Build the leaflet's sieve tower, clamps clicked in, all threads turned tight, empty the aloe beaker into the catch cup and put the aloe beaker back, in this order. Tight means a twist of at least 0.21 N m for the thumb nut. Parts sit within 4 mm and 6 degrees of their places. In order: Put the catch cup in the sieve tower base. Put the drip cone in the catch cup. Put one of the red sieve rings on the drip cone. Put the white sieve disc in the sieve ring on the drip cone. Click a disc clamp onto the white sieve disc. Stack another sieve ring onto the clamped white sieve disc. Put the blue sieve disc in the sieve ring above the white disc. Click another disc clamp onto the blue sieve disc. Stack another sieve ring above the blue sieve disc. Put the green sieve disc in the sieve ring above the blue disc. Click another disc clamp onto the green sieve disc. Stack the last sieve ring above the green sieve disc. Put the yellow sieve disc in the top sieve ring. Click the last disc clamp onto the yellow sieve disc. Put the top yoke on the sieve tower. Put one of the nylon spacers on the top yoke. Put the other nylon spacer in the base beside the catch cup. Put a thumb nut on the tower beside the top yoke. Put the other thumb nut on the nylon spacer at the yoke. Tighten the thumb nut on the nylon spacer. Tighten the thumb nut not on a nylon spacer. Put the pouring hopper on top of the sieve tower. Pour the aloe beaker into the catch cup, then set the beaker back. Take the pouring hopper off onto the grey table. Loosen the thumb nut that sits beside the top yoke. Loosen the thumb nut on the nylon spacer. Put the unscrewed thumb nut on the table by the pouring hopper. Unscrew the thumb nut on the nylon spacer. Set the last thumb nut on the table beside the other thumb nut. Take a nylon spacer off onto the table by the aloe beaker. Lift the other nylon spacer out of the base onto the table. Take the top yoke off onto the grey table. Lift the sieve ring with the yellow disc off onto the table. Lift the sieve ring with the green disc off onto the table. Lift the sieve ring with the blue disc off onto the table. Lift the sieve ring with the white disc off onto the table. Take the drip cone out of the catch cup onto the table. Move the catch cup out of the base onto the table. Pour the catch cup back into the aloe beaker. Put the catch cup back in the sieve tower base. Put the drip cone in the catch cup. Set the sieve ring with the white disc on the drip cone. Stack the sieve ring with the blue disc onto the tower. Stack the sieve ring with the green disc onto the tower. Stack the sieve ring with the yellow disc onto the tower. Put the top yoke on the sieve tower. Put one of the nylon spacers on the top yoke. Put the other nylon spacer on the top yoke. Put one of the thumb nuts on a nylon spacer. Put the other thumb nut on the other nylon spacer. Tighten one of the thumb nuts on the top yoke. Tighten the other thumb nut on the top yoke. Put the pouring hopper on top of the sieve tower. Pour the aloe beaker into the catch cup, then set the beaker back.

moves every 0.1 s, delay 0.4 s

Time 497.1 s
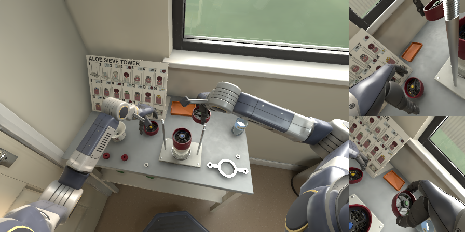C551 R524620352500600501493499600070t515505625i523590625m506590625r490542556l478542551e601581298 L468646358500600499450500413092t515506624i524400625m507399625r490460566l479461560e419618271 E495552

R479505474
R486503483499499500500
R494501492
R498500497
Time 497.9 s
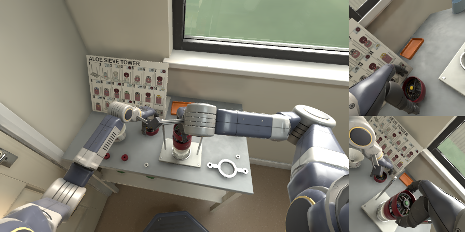C551 R506616331500600500490500599070t515505625i523590625m506590625r490542556l478542551e586581310 L468654362501600500451500413092t515506624i524400625m507399625r490460566l479461560e420618272 E495552

hold
R501500499
hold
hold
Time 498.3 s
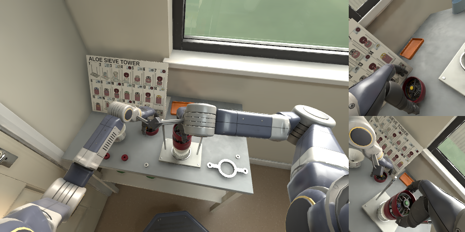C551 R506616331500600500490500599070t515505625i523590625m506590625r490542556l478542551e585582311 L468654362501600500451500413092t515506624i524400625m507399625r490460566l479461560e420618272 E495552

hold
R499503499 L500506499
R498506498 L500512499
R499508498 L501514499
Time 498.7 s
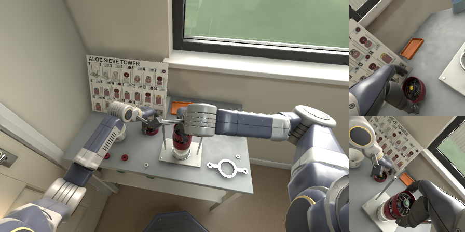C551 R506617331500600499490501599070t515505625i523590625m506590625r490542556l478542551e586582310 L468654362501600500451500413092t515506624i524400625m507399625r490460566l479461560e420618272 E495552

R500509499 L501512499
R501508500 L501506499500500501500
R501505500501500500500
R501502499
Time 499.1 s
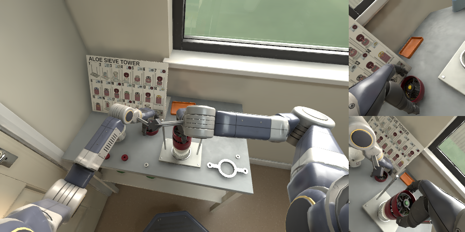C551 R506618331500600500490500599070t515505625i523590625m506590625r490542556l478542551e586582310 L468657363501600500451500413092t515506624i524400625m507399625r490460566l479461560e421618271 E495552

hold
hold
Rt500509500i500496500m500496500r500501500 L500500499t500496500i500505500m500504500
R500499499t500503500i500499500m500499500r500501500 L500501499t500488500i500513500m500512500
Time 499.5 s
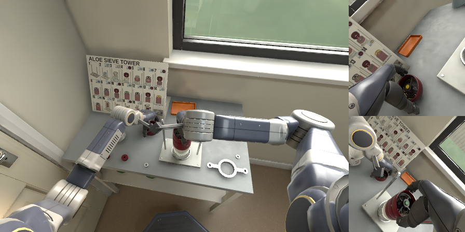C551 R506622331500600500490500599070t515505625i523590625m506590625r490542556l478542551e586584309 L468660362500600500451500413092t515506624i524400625m507399625r490460566l479461560e421619271 E495552

R500497499t500499500i500501500m500501500r500499500 Lm500512500
R500494499t500498500i500502500m500502500r500499500 Lt500491500i500505500m500505500
R500484499t500497500i500503500m500503500e498492505 Lt500501500i500501500
R501475499500499500500t500496500i500504500m500504500e499486507 Lt500496500i500503500m500502500r500500499l500500499
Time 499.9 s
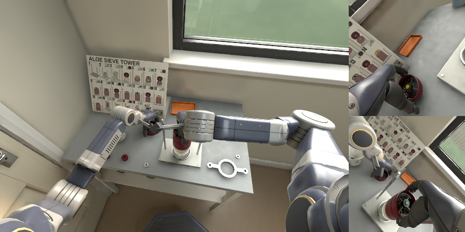C551 R506621331500600500490500599070t515505624i524590625m506590625r490543556l478542551e586584309 L468660363500600500451500413087t515504625i524403625m507401625r490460566l479461560e422619271 E495552

R510476499500496500500t500489500i500508501m500510500r500500503l500498504 L500497499t500492501i499506501m500505500r500500497l500500498
R520483499500492500500r500499504l500499503 L500493499t500488500i499507500m500506499l501500497
R531494499500488500500i500506500r500499507l501498506 L500480499500501500500r500500497
R538503498500486500500l501499502 L500466499t501488500i500507500r500500497l501499497e492491511
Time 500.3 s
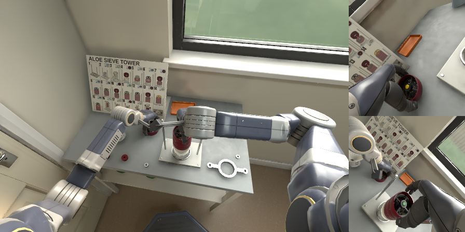C551 R506617331500600500490500599076t515502624i524593625m506593625r490542556l478542551e586583310 L468660362500600500451500413073t515497625i524410625m507409625r490460566l479461560e422619271 E495552

R538509496500487500500r500499504l501498503 L500454500m500505500r500500497e490487516
R534513496501487500500r500500502l501499503 L499447501r500500497l500500498e490484520
R531517495501487500500r500500502l500500504 L500449501r500500497l500500498
R529519493500488500500r500500502l500500502e526500446 L504454500500501500500
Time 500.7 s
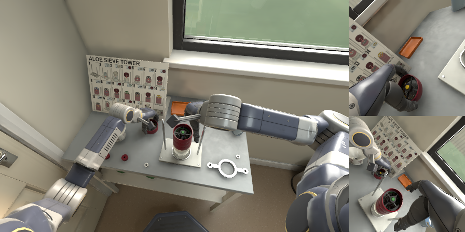C551 R516612331500600500476500597095t515492624i524601626m506602625r490541562l478540555e597579304 L468654362500600500450500413070t515496625i524412625m507411625r490460563l479461557e421618271 E495552

R527521492500488500500l500500501 L517458495r500499497l500499498
R525523491500488500500 L531460490
R522525489500488500500 L540465485500501500500
R521526488500488500500 L544469483r499499499l500499499
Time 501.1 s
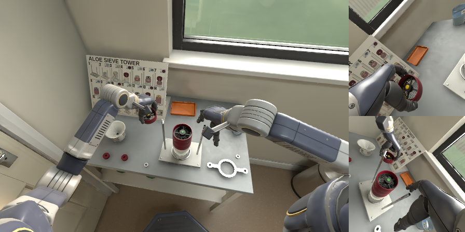C551 R531618329500600501457499590096t515492624i524602626m506602625r490540565l479539559e613581280 L468633363500600500450500413070t515496625i524412625m507411625r491460560l479460554e417612279 E495552

R518527488500488500500 L545472481499501500500e518484523
R516527487500488500500 L544475477e520484521
R514527487501488500500 L540481471500501499500r500499499l500499499e520490515
R513527487501489499500 L534487464
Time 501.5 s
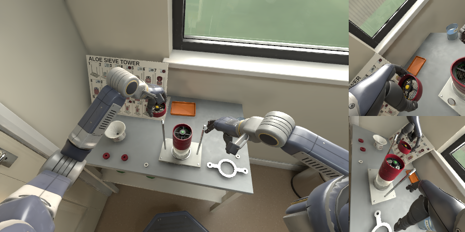C551 R541629325500600500442500581096t515491624i524602626m506602625r490540566l479539559e620580260 L482617359500600500449500414070t515496625i524412625m507411625r491459557l479460552e420606289 E495552

R512526486500489499500 L522497459500501500500
R511525487500489500500 L510506458
R510525488500489500500 L503509466
R510524488500490499500 L500507477
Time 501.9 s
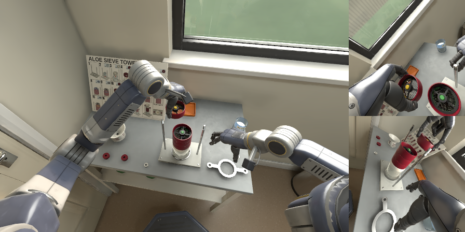C551 R548641320499600501428499570096t515491624i524602626m506602625r490540566l479539559e622577249 L501607348500600500448500415070t515496625i524412625m507411625r490458556l478458551e428600297 E495552

R508520490500492500500 L499503489
R506515492500493500500e499503498
R503508495e499502501
Re500500501 L499499499
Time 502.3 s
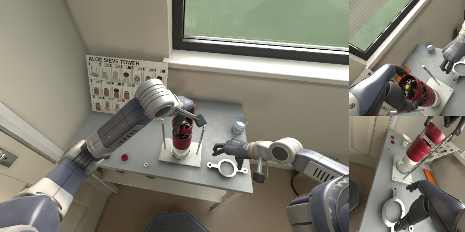C551 R554652315499600500418500557096t515491624i524602626m506602625r490540566l479539559e622575246 L506609333500600500447500415070t515496625i524412625m507411625r490458556l478458551e431604295 E495552

hold
hold
hold
hold
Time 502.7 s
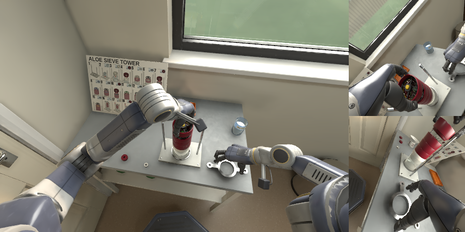C551 R556658313499600500414500551096t515491624i524602626m506602625r490540566l479539559e622576244 L506610331500600500447500415070t515496625i524412625m507411625r490458556l478458551e431605294 E495552

Le497498502
Le492492506
Le488487508
Le488487508
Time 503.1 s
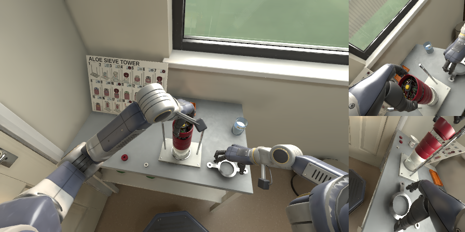C551 R556658313500600500414500551096t515491624i524602626m506602625r490540566l479539559e622576244 L506610331500600500447499415070t515496625i524412625m507411625r490458556l478458551e431605294 E495552

hold
L500500498
hold
hold
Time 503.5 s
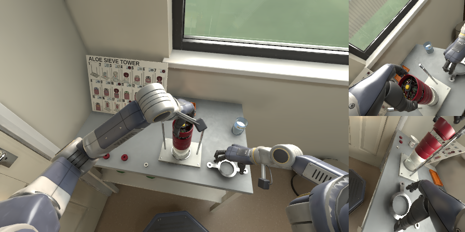C551 R556658313500600500414500551096t515491624i524602626m506602625r490540566l479539559e622576244 L506610331500600500447499415070t515496625i524412625m507411625r490458556l478458551e428602296 E495552

L499499499
R499500499
R499504498 L499503499
R499508497 L500506499
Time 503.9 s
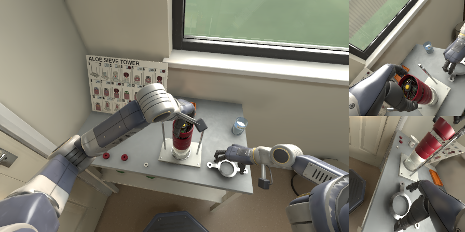C551 R556658313500600500414500551096t515491624i524602626m506602625r490540566l479539559e622576244 L506610331500600500447499415070t515496625i524412625m507411625r490458556l478458551e427600297 E495552

R499509497 L500508499
R499508498501499499500 L499509499
R499505498 L499508499
L499506499
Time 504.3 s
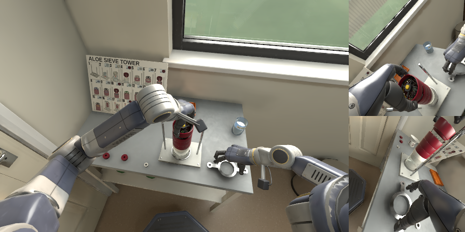C551 R556659312500600500414500551096t515491624i524602626m506602625r490540566l479539559e622577244 L506611331500600500447499415070t515496625i524412625m507411625r490458556l478458551e427600297 E495552

hold
hold
R500496499 Lt501491500i499505500m500504500r500499500
R499493499 L499499499t500497500i500502500m500501500
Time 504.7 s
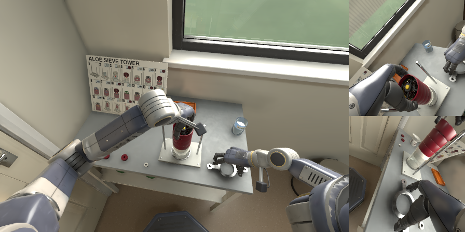C551 R556662312500600501413500550096t515491624i524602625m506602625r490540566l479539559e621579244 L506614331500600499447499415070t515496625i524412625m507411625r490458556l478458551e426603295 E495552

R499491499 L499498499t500501500i500499500m500499500r500501500
R499490499500501500500 L499494499t500502500i500498500m500498500r500501500
R499487499500502500500 L499484499t500503500i500497500m500497500
R500486499500504500500 L497475499t500504500i500496500m500496500e501485512
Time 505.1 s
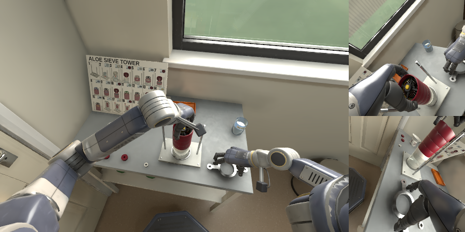C551 R556661312500600501413500550096t515491624i524602625m506602625r490540566l479539559e621578244 L506615331500600500447500415070t516496625i524412625m507411625r490458556l478458551e426603294 E495552

R500489499500508500500 L490476502t500506500i500492500m500493500r500501504l500501501e496485510
R499493499500512500500 L481482506500499500500l501502505
R497494499500514500500e499500492 L467492512500498500500r500501507l500502504
R497495499500515500500e498502492 L457500517500497500500l501502506
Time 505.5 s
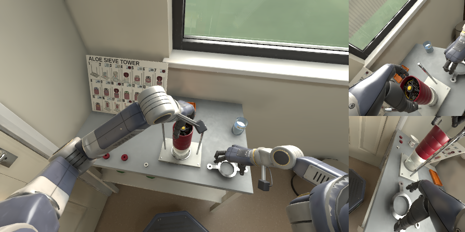C551 R556656312500600500415500552096t515491624i524602625m506602625r490540566l479539559e622576243 L506610331500600500447500415076t516499624i524409625m507408625r490458556l478458551e427601296 E495552

R496497498500515500500e496507490 L454508521500496499500r500500504
R495500498500515500500e494514487 L456512524500496499500l501501504
R496501498500514500500e492517487 L459514528501496500500r500500502l500500502
R498502498500513500500e492515489 L462515530501496501500
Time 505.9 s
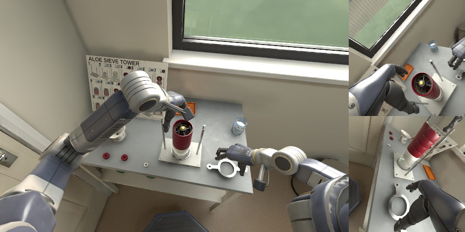C551 R556654312500600500425500567096t515491624i524602625m506602625r490540566l479539559e621575240 L496604335500600500449500414088t515505624i524402625m507402625r490460562l478460555e422598297 E495552

R499502498500512500500e496508494 L464515530500497500500
R501502498500512500500e499501499 L466513527500497500500
R502501498500513500500e501498501 L475508520
R504500499500514500500e501498502 L484504512501498500500
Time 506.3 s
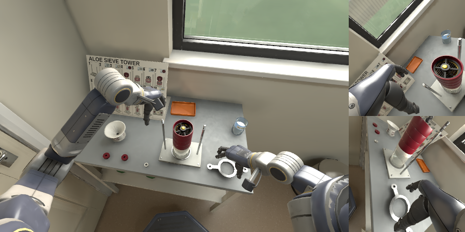C551 R554654311500600500441500581096t515491624i524602625m506602625r490540566l479539559e619579235 L477610347500600500454500411088t515505624i524402625m507402625r490460565l479461559e412602288 E495552

R505501499500515500500e501500502 L492502505
R504501499500516500500e499504502
R502503500500518500500e497511502
R500504500500519500500e494517503
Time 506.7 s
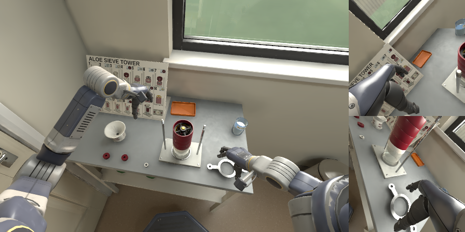C551 R555655311500600500458500591096t515491624i524602625m506602625r490540566l479539559e619581233 L465615357500600500457500409088t515505624i524402625m507402625r490460566l479461559e408603284 E495552

R498505500500518500500e491520504
R497505501500517500500e490522504
R498504501500514499500e491519506
R498502499500510499500e495512505
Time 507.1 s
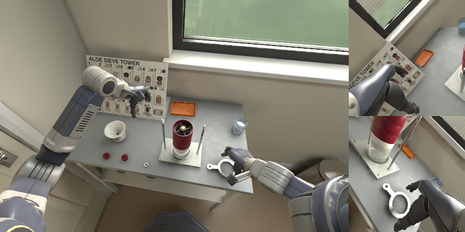C551 R557656311500600500482500598096t515491624i524602625m506602625r490540566l479539559e618583233 L464615358500600500458500409088t515505624i524402625m507402625r490460566l479461559e408603284 E495552

R499500499500505500500
hold
hold
R500500499
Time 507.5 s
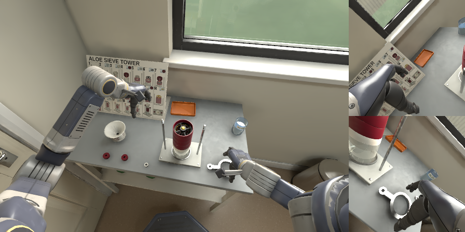C551 R556658312501600500506500600096t515491624i524602625m506602625r490540566l479539559e614591234 L464615358500600500458500409088t515505624i524402625m507402625r490460566l479461559e408603284 E495552

hold
hold
hold
R500504499e501500504
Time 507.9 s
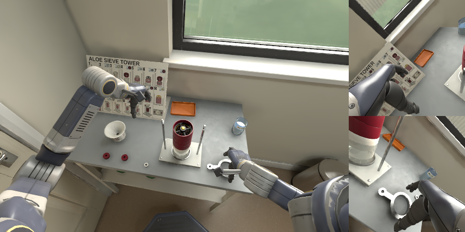C551 R556658312500600500508500600096t515491624i524602625m506602625r490540566l479539559e613592235 L464615358500600500458500409088t515505624i524402625m507402625r490460566l479461559e408603284 E495552

R500509499e503499507
R500510500e503498509
R499508500500499500500e504497508
R499505499e502498505
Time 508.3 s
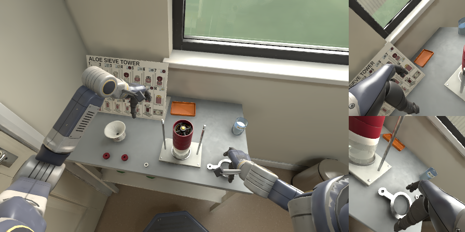C551 R556658312500600500508500600096t515491624i524602625m506602625r490540566l479539559e613592235 L464615358500600500458500409088t515505624i524402625m507402625r490460566l479461559e408603284 E495552

hold
hold
hold
Rt500509500i500494500m500492500e502499504
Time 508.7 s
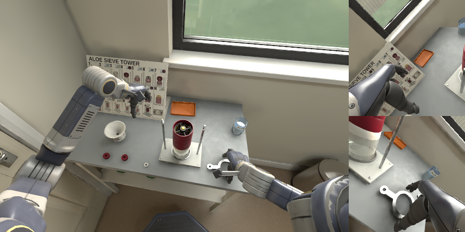C551 R556662312500600500507500600096t515491624i524602625m506602625r490540566l479539559e615591238 L464615358500600500458500409088t515505624i524402625m507402625r490460566l479461559e408603284 E495552

R500500500t500512500i500490500m500488500e503497507
Rt500511500i500490500m500488500e502497506
R500500499t500503500i500492500m500495500
Rt500499500i500501500m501500500
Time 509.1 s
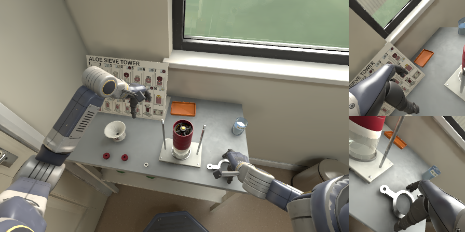C551 R556662312500600500507500600095t515492624i524602626m506602625r490540566l479539559e615591238 L464615358500600500458500409088t515505624i524402625m507402625r490460566l479461559e408603284 E495552

Rt500509501i500499500m500497500r500500499
Rt500518500i500497500m500494499r500500497l501501498
Rt501523499i499492500m500491499
R500498499t501520499i499491500m500490499r500500497l501501497e503497505
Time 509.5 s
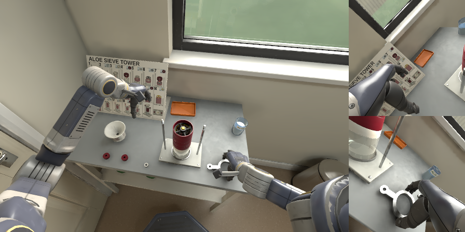C551 R556663312501600500507500600076t515500624i524591626m506592625r490540566l479539559e616590240 L464615358500600500458500409088t515505624i524402625m507402625r490460566l479461559e408603284 E495552

R500495499i499490500m500488499r500500497e505494508
R499493499i499490501l500500498e506492509
R500490500r500500497l500500498e506489511
R500481503e509484516
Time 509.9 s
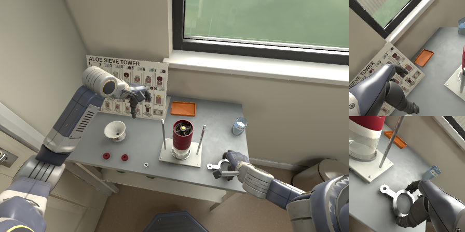C551 R556663312500600500508500600073t515504625i524593625m506593625r490540563l479540558e616590240 L464615358500600500458500409088t515505624i524402625m507402625r490460566l479461559e408603284 E495552

R501472507r500501497l500501498e510480517
R502463513500499500500e510477518
R502456520500498500500r500501498l500501498e510472522
R502453523500497500500e509467525
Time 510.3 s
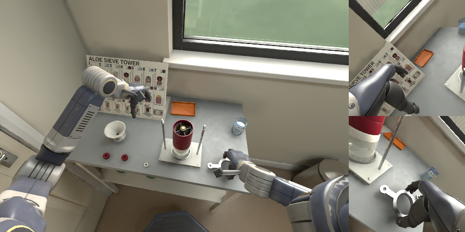C551 R556659312500600500508500600073t515504624i524592626m506592625r490540560l479540555e618587244 L464615358500600500458500409088t515505624i524402625m507402625r490460566l479461559e408603284 E495552

R502453525500496500500r500501498l500501498e507466523
R500452523500497500500e504472519
R497451521501497500500e501472519
R491451516r499501499e499470523
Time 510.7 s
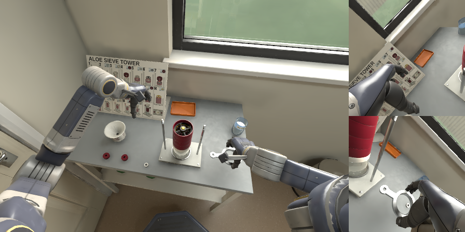C551 R557642319500600500506500600073t515504624i524592626m506592625r490541558l478541553e622576252 L464615358500600500458500409088t515505624i524402625m507402625r490460566l479461559e408603284 E495552

R485451511500498500500e497470525 Le499499500
R479452504e493470528
R473454500e490472533
R465462498500502500500e483476545
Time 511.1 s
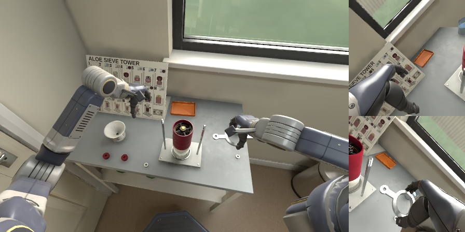C551 R557621329501600500500500600073t515504624i524592626m506592625r490542556l478542551e624562261 L464615358500600500458500409088t515505624i524402625m507402625r490460566l479461559e408603284 E495552

R457472497500504501500e473477555
R451484499500505501500e462487564
R448494500500506500500
R446500499500507500500
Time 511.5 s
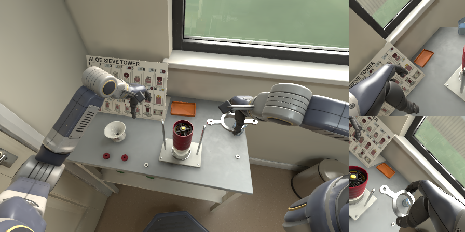C551 R547601331501600500499500600073t515504624i524592626m506592625r490542556l478542551e621549273 L464615358500600500458500409088t515505624i524402625m507402625r490460566l479461559e407602283 E495552

R447501499500507500500
R454502499500505500500
R464505498500504500500e455498525
R478510498
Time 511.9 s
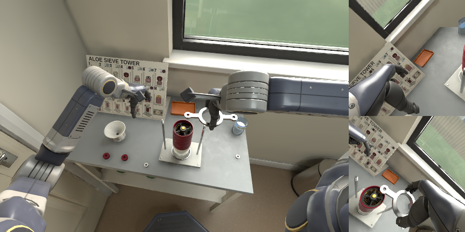C551 R526596331500600500508500600073t515504624i524592626m506592625r489542556l478542551e605543299 L464615358500600500458500409088t515505624i524402625m507402625r490460566l479461559e408603283 E495552

R490513499500501500500 L501499499
R498509499
R501503499
hold
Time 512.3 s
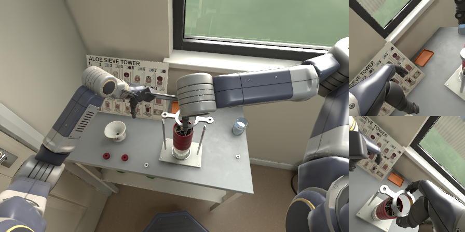C551 R508598331500600500516500599073t515504624i524592626m506592625r489542556l478542551e582542316 L464615358500600500458500409088t515505624i524402625m507402625r490460566l479461559e408603283 E495552

hold
hold
R500501498
R500502498
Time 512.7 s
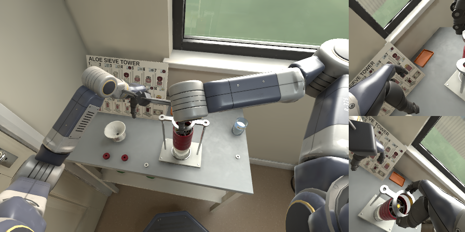C551 R506601331501600500516500599073t515504624i524592626m506592625r489542556l478542551e578543318 L464615358500600500458500409088t515505624i524402625m507402625r490460566l479461559e408603283 E495552

R500502498
R500502499
R500502499
R500502499
